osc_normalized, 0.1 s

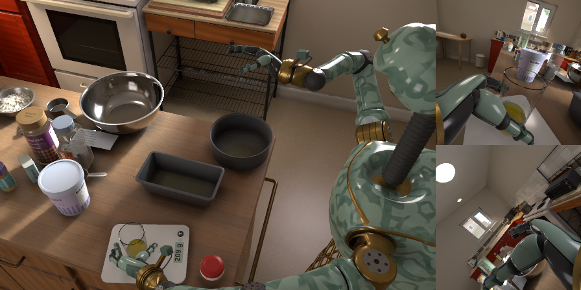R 456 -207 411, 85 52 9, 52 -85 -3, 81, tips 13 -10 103, 18 89 104, 3 90 105. L 603 198 70, 29 -80 -52, -94 -34 -1, 81, tips 13 10 103, 18 -88 104, 3 -89 106. Camera 265 560 947, 20 -65 -74, -95 -30 0

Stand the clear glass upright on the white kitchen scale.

[0.000, 0.000, 0.000, 0.000, 0.000, 0.000, -1.00, 0.000, 0.000, 0.000, 0.000, 0.000, 0.000, 0.000, 0.000, 0.000, -0.032, 0.082, 0.065, 0.000, 0.000, 0.000, -0.99, 0.000, 0.000, 0.000, 0.000, 0.000, 0.000, 0.000, 0.000, 0.000]
